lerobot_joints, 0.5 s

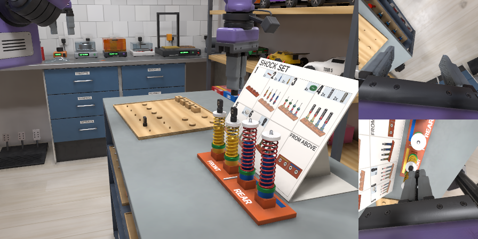R joints 152 33 -72 88 40 -65 -146, 209 -716 1070, 1 1 -100, -97 26 0, 8. L joints 155 13 23 102 -4 -72 48, 490 166 1153, 0 0 -100, 0 100 0, 94. Torso joints 838. Base. Camera -474 -966 1220, 82 48 -31, 50 -86 0
{"right_j1.pos": 151.6, "right_j2.pos": 33.1, "right_j3.pos": -72.5, "right_j4.pos": 88.0, "right_j5.pos": 40.2, "right_j6.pos": -64.7, "right_j7.pos": -145.7, "right_grip.pos": 9, "left_j1.pos": 154.9, "left_j2.pos": 13.3, "left_j3.pos": 23.0, "left_j4.pos": 101.9, "left_j5.pos": -4.1, "left_j6.pos": -71.9, "left_j7.pos": 48.5, "left_grip.pos": 100, "t1.pos": 838.1, "forward.pos": 0.0, "left.pos": 0.0, "turn_left.pos": 0.0}

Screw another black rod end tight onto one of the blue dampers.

{"right_j1.pos": 151.1, "right_j2.pos": 43.3, "right_j3.pos": -73.8, "right_j4.pos": 76.0, "right_j5.pos": 39.5, "right_j6.pos": -67.8, "right_j7.pos": -148.4, "right_grip.pos": 0, "left_j1.pos": 154.9, "left_j2.pos": 13.5, "left_j3.pos": 22.9, "left_j4.pos": 101.8, "left_j5.pos": -4.2, "left_j6.pos": -72.0, "left_j7.pos": 48.4, "left_grip.pos": 100, "t1.pos": 837.5, "forward.pos": -0.2, "left.pos": 0.0, "turn_left.pos": 0.0}
